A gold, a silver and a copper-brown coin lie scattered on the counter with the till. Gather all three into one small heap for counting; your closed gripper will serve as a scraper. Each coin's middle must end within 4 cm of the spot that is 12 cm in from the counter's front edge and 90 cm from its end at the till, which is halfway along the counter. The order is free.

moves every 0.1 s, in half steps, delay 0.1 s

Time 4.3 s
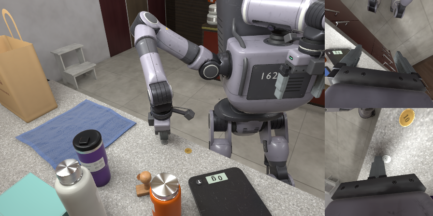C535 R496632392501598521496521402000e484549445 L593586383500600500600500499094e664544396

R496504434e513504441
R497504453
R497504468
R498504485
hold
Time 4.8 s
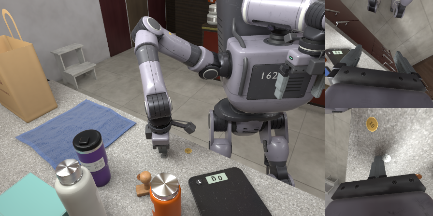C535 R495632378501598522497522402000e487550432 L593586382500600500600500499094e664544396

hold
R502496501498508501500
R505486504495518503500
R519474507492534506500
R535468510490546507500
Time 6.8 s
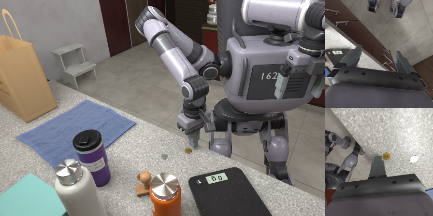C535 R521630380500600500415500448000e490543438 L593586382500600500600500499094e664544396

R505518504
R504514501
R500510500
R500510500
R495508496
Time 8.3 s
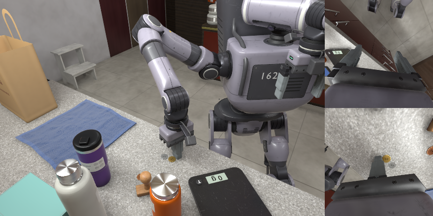C535 R506632371500600500415500447000e487549434 L593586383499600500600501499094e664544396

hold
hold
R495492496494498507500
R493482494488496513500
R485470487484496520500
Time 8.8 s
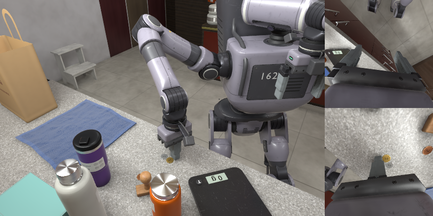C535 R505632370497600498416496447000e487548435 L593586382500600500600500499094e664544396

R471468479480496526500
R453472468479496529500
R443480461479496529500e498500506
R434486454479494529500e492508500
R431492451480496527500
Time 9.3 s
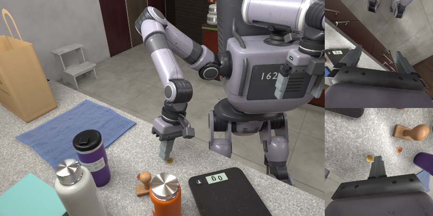C535 R494625363474594480422467447000e490543438 L593586382500600500600500499094e663544396

R433498452479496529500e502502486
R436504455479496529500e490518485
R441512460479496529500e490518483
R449514467480496527500
R467516476483496524500
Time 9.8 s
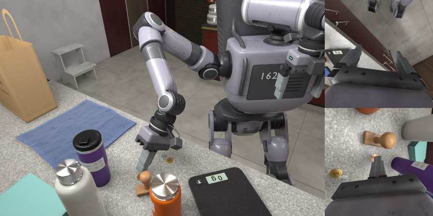C535 R477626351452580463436439453000e488547434 L593586382500600500600500499094e664544396

R480514484486496519500
R490508493493498510500
hold
hold
hold
R500502500
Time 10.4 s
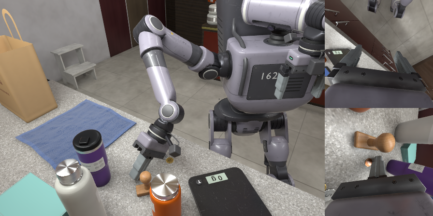C535 R473628348444570456444429457000e488548431 L593586382500600500600500499094e664544396

R501510498502502501500
R499518498
R499522498
R500518500
R500514500
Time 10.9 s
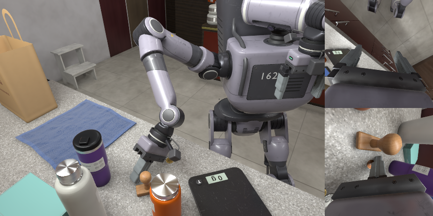C535 R473631348444570457444429457000e488549428 L593586383500600500600500499094e664544396

R501516502
R503514503
R510512509
R520510516
R532510526
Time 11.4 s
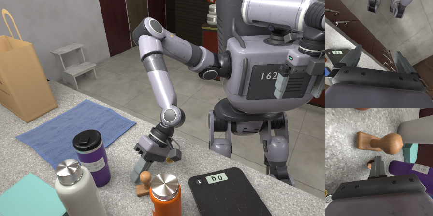C535 R473631348443569456445428458000e488550428 L593586382500600500600500499094e664544396

R544510536
R547510539
R550510542
R550510542
R544510536
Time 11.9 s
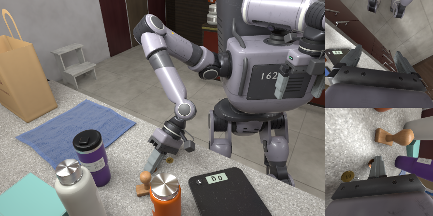C535 R484631356443569456445427458000e489548430 L593586382500600500600500499094e664544396

R537508531
R526508524
R518508518
hold
R507508506
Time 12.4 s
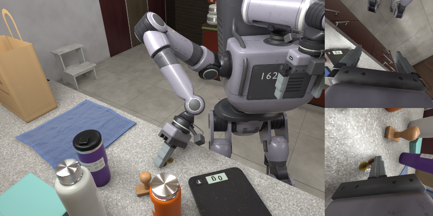C535 R490631361443569456445428458000e490546431 L593586382500600500600500499094e664544396

hold
hold
R503496503
R501484504503500497540e490502522
R501460504506500493540
R505444510509500490540
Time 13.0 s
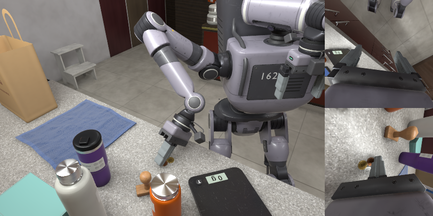C535 R491629362444571457444430457000e489546433 L593586382500600500600500499094e663544396

R513436518513500483540
R517438528517500478540
R522448533520500474540
R526458534522500473540
R527466535522500473529
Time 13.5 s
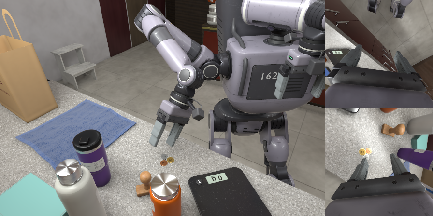C535 R495613369459585468433448448079e488543447 L593586382500600500600500499094e663544396

R524472532520500474500
R519480526516502480500
R515486519513502485500
R507492510
R501498504502500499500
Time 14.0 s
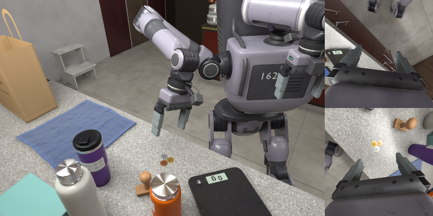C535 R501607375476595481424470442094e487545452 L593586382500600500600500499094e663544396

R499502502
hold
hold
hold
hold
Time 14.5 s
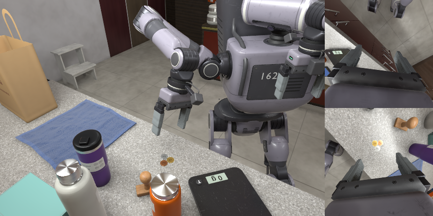C535 R501607376476595482425470442094e487545452 L593586382500600500600500499094e664544396

hold
hold
hold
hold
hold
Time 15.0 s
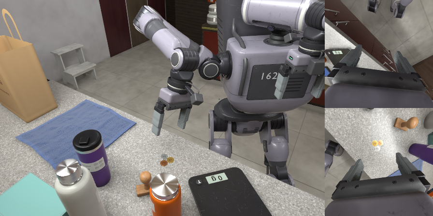C535 R501607376476595482425470442094e487545452 L593586382500600500600500499094e664544396

done
